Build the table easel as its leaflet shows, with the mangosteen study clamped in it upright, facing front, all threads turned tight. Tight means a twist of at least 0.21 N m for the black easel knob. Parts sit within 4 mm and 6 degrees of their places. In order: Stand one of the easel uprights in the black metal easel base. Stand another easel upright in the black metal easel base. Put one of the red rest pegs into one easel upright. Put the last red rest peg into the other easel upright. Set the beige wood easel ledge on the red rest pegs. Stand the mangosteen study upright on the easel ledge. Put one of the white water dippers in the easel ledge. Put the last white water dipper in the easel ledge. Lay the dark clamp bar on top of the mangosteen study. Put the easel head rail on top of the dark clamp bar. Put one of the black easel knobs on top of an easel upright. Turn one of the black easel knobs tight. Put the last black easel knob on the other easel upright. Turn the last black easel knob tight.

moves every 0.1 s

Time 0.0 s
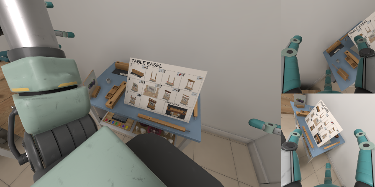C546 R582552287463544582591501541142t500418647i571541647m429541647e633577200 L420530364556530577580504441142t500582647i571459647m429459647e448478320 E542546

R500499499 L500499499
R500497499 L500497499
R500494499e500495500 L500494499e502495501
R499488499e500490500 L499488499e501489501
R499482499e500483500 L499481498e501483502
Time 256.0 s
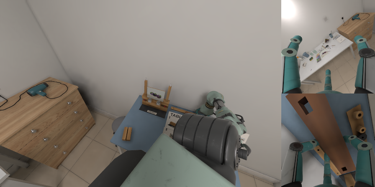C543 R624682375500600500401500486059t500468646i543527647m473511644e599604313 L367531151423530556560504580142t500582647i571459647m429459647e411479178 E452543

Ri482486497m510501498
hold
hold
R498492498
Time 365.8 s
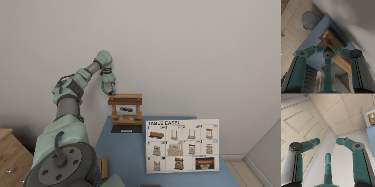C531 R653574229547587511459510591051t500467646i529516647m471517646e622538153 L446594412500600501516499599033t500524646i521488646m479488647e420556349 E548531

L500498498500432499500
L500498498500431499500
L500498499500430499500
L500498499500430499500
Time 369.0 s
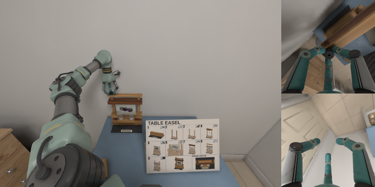C531 R653574229547587511459510591051t500467646i529516647m471517646e622537153 L446593412500600501599500484025t500523647i514492647m480489647e419553349 E548531

Lt500498500i498502499m503502499
Lt500494498i494503496m507504497
L500498498500504500500t500496499i496502497m506503498
L500498498500523500500t500496498i495503497
L500498498501544501500t500495498i494504497m507504497
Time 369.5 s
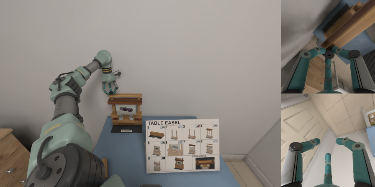C531 R653574229547587511459510591051t500467646i529516647m471517646e621537153 L446593412500600501596500470023t500521646i513492646m482490646e419553348 E548531

L500498498501561501500
L499498498501567501500
L499498498500569501500m508503497
L499498498500569501500t500494497i492505496m509504496
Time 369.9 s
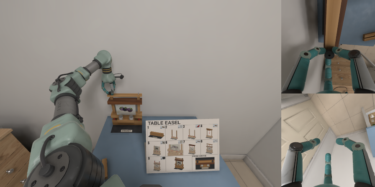C531 R653574229547587511459510591051t500467646i529516647m471517646e621537153 L446593412500600502547501412022t500521646i513492646m482490646e419553348 E548531

L500497498500570501500t500493497i491506495m510505495
L500498499500570501500t500492497
L500498499500570501500
L500497499500570501500i491506495
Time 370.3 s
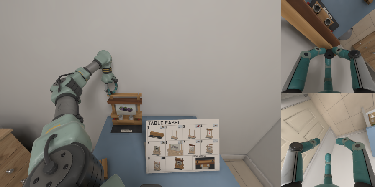C531 R653574229547587511459510591051t500467646i529516647m471517646e621537153 L446593412500600501468501405022t500521646i513492646m482490646e420554349 E548531

L500497498500570501500
L500497498500570501500
L500497498501569501500e502498500
L500497498501569501500
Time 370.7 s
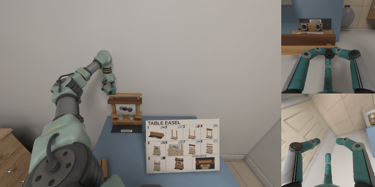C531 R653574229547587511459510591051t500467646i529516647m471517646e622537153 L446593412500600501409501459022t500521646i513492646m482490646e420555349 E548531

L500497498501569501500
L500498498500570501500
L500497498500570501500
L500497499500570501500
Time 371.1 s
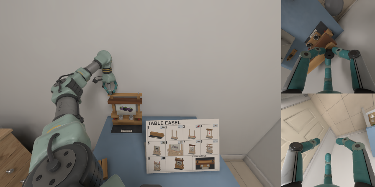C531 R653574229547587511459510591051t500467646i529516647m471517646e622538153 L446594412500600501408500539022t500521646i513492646m482490646e420555349 E548531

L500497499501570501500
L500497498501570501500
L500497498501570501500
L500497498500569501500i492507496m510504496
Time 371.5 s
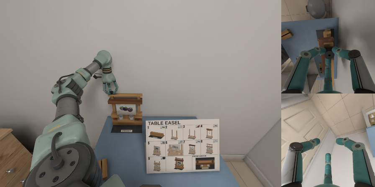C531 R653574229547587511459510591051t500467646i529516647m471517646e622538153 L446594412500600501466499594022t500521646i513492646m482490646e420556349 E548531

L500497498500569501500
L501497498500566501500
L501497498501547501500
L501498498501525500500
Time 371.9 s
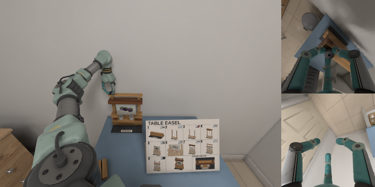C531 R653574229547587511459510591051t500467646i529516647m471517646e622538153 L446594412500600501533499594022t500520646i514492646m483489646e420556349 E548531

Lt500495498i494505497m506503498
L500497498500502500500
Lm506504497
hold
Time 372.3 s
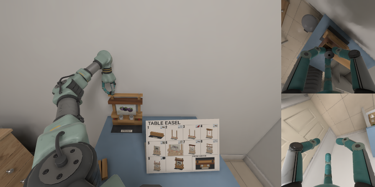C531 R653574229547587511459510591051t500467646i529516647m471517646e622538153 L446594412500600501536499593022t500521646i514492647m483489646e420556349 E548531

hold
Lt500497499i497502498m503502499
Lt500499500i499500500m500500501
Lt500501500i501499500m499499500
Lt500503500i503499500m498498500
Lt500504499m497498499
Lt500503500i502499500
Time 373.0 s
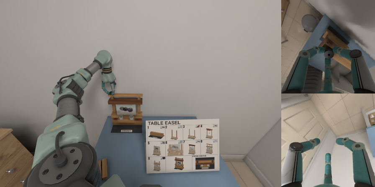C531 R653574229547587512459510591051t500467646i529516647m471517646e621538153 L446593412500600501536499593029t500524646i517491647m480487646e420556349 E548531

Lt500499500m499500500
Lt500499500i504497500
L499499499m500501500
hold
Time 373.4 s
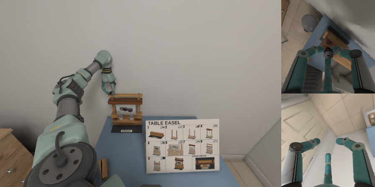C531 R653574229547587511459510591051t500467646i529516647m471517646e622538153 L446593412500600501536499593032t500524646i520488647m479487646e420556349 E548531

L499499499500488499500i502499500
L500499499500466499500
L500499498500446499500
L500499498500435499500
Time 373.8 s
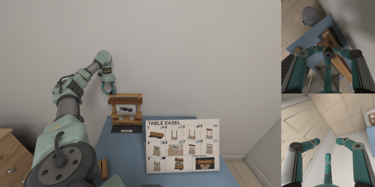C531 R653574229547587511459510591051t500467646i529516647m471517646e622538153 L446594412500600501497499600033t500524646i521488647m479488646e420556349 E548531

L500498498500431499500
L499498499500430499500
L500498499500430499500
L500498499500431499500
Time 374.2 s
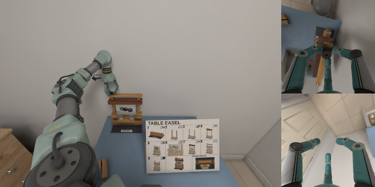C531 R653574229547587511459510591051t500467646i529516647m471517646e622538153 L446594412500600502424499566033t500524646i521488647m479488646e420556349 E548531

L500498498500431499500
Re501501502 L500498498500431499500e501495500
L500498498500431499500
L500498498500431499500
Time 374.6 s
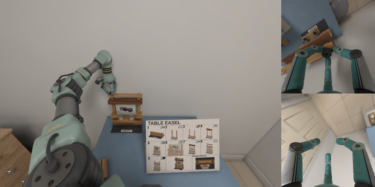C531 R653574229547587512459510591051t500467646i529516647m471517646e622538153 L446593412500600502400500490033t500524646i522488647m479488646e420554349 E548531

L499498498500430498500
L499499499500430498500
L499498499500430499500
L500498499499431499500
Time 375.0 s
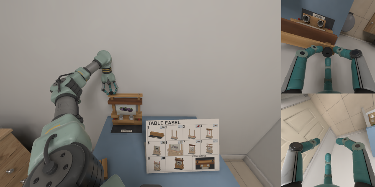C531 R653574229547587512459510591051t500467646i529516647m471517646e622538153 L446593412500600502440501420033t500524646i522488647m479488646e419554349 E548531

L500498498500431499500
L500499498500431499500
L500498498500431499500
L500498499500431498500
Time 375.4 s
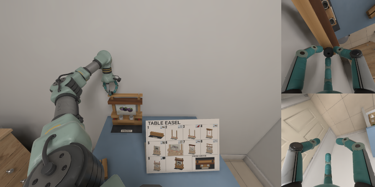C531 R653574229547587511459510591051t500467646i529516647m471517646e622538153 L446593412500600501516501401033t500524646i522488647m479488646e419554349 E548531

L500498499500430499500t500501501
L500498499500430499500
L500498498500430499500
L500498498500431499500
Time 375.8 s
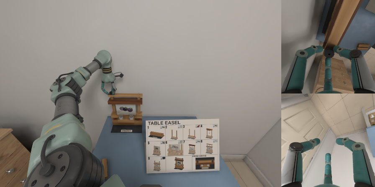C531 R653574229547587511459510591051t500467646i529516647m471517646e622538153 L446593412500600501583501445034t500525647i522488647m479488646e420553349 E548531

L500499498500443499500
L500498498500465499500
hold
L499498498500496500500
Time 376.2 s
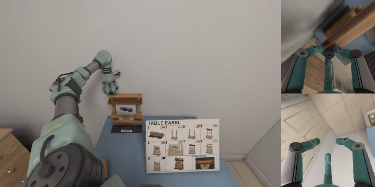C531 R653574229547587511459510591051t500467646i529516647m471517646e622538153 L446593412501600501598500483034t500525647i522488647m479488646e419553349 E548531

Lt500494500i495503500m504502501
hold
L500498499t500496500i495503500m504503500
Lt500501499i495503499m500501499
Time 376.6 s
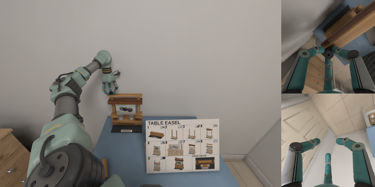C531 R653574229547587512459510591051t500467646i529516647m471517646e622538153 L446593412500600501599500483026t500521648i517491647m482488648e419553349 E548531

Li495503500m500501499
Li495503500
Lt500499500i499500500
Lt500495499i496502498m506503498
Lt500492497i492504495m510506496
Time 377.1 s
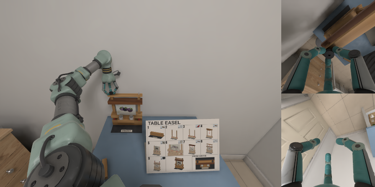C531 R653574229547587511459510591051t500467646i529516647m471517646e622538153 L446593412500600501599500483024t500522647i514492647m481489647e420553349 E548531

Lt500490496i489506494m513507494
L500498498500512500500t500494497i493504496m508505496
L500498498501534500500
L500498498501554501500
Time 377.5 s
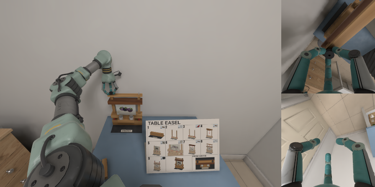C531 R653574229547587511459510591051t500467646i529516647m471517646e622538153 L446594412501600501592500462023t500521646i513492646m482490647e419553349 E548531

L499498498501565501500t500494498e502499501
L499498498500569501500
L499498498500569501500t500493497i494505496m510504496
L500498498500570501500t500492497i493506496m511504496
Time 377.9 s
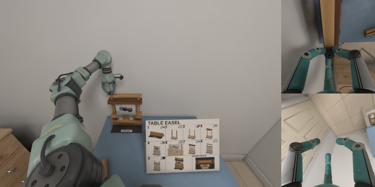C531 R653574229547587511459510591051t500467646i529516647m471517646e621538153 L446594412501600501537501407022t500521646i513492646m482490646e419553348 E548531

L500498499501570501500t500491497i492507495m512505495
L500498499501570501500
L499498499501569501500i491506495
L499498498500569501500t500491496
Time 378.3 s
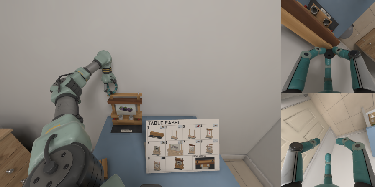C531 R653574229547587512459510591051t500467646i529516647m471517646e621538153 L446594412501600502457502410022t500521646i513492646m483489646e419554349 E548531

L499498498500569501500
L500498498500570501500
L500497499501570501500
L500497499501570501500e503498500
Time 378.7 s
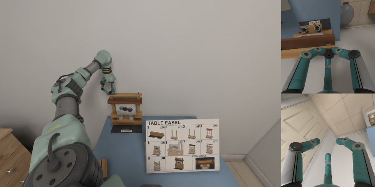C531 R653574229547587511459510591051t500467646i529516647m471517646e622538153 L446594412501600501405501469022t500521646i513492646m482489647e420555349 E548531

L500497499501570501500
L500497498501570501500
L500498498501570501500
L500498498501570501500
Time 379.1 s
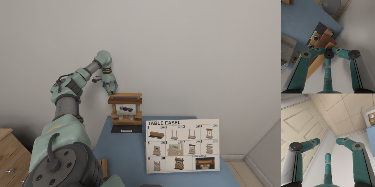C531 R653574229547587511459510591051t500467646i529516647m471517646e622538153 L446594412501600501413500549022t500521646i513492646m482489647e420555349 E548531

L500497498501569501500
L500497498500569501500
L501497498500570501500
L501497498501570501500
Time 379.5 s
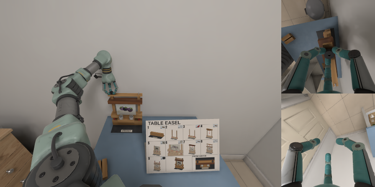C531 R653574229547587511459510591051t500467646i529516647m471517646e622538153 L446594412501600501476499597022t500521646i513492646m482489647e420556349 E548531

L501497498501570501500
L500497498501557501500
L500497498501536501500
Lt500493497i494506496m510505495
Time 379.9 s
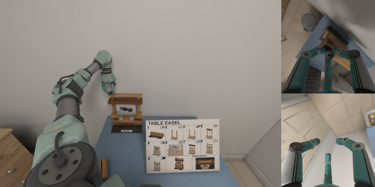C531 R653574229547587511459510591051t500467646i529516647m471517646e622538153 L446594412500600501536499593022t500521646i513492646m482489647e420556349 E548531

Lt500494497i495505497m508504496
hold
Lt500494498
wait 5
Lt500497499i497502499m504502499
Lt500500499i499500500m501500500
Lt500502500i501499500m499499500
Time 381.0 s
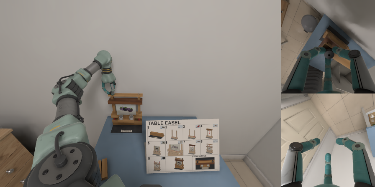C531 R653574229547587511459510591051t500467646i529516647m471517646e622538153 L446594412500600502537498593024t500522647i514492647m482488647e420556349 E548531

L500497499t500503500i503499500m498499500
Lt500503500i503499499m497499499
Lt500502500
Lt500499500
Lt500499500i504498500m500500501
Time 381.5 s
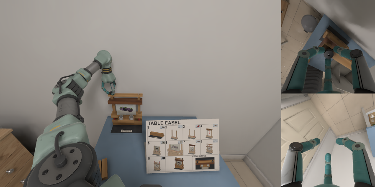C531 R653574229547587511459510591051t500467646i529516647m471517646e622538153 L446593412500600502537498593030t500525647i517491646m479487646e420556349 E548531

Li504497501m500500501
hold
L499499498499487500500
L499499498499466499500
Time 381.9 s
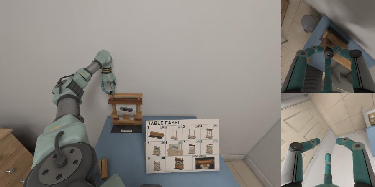C531 R653574229547587511459510591051t500467646i529516647m471517646e622538153 L446593412500600502535498594033t500524647i520488647m479487647e420556349 E548531

L500499498500446499500
L500498498500435499500
L500498498500431499500
L500498499500430499500
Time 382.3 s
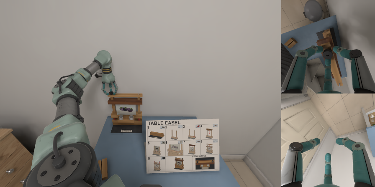C531 R653574229547587511459510591051t500467646i529516647m471517646e622538153 L446594412500600501467499595033t500524647i521488647m479487647e420556349 E548531

L500498499500430499500
L500498499500430499500
L500498498500430499500
L500498498499430499500
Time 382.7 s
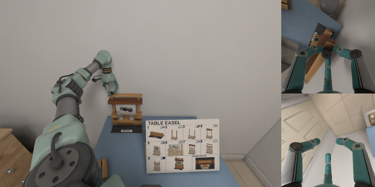C531 R653574229547587511459510591051t500467646i529516647m471517646e622538153 L446593412500600502408500540033t500524647i521488647m479487647e420555349 E548531

L500498498499431499500
Re501501502 L500498499499431499500e502495501
L500498499500431499500
L499498499500430499500
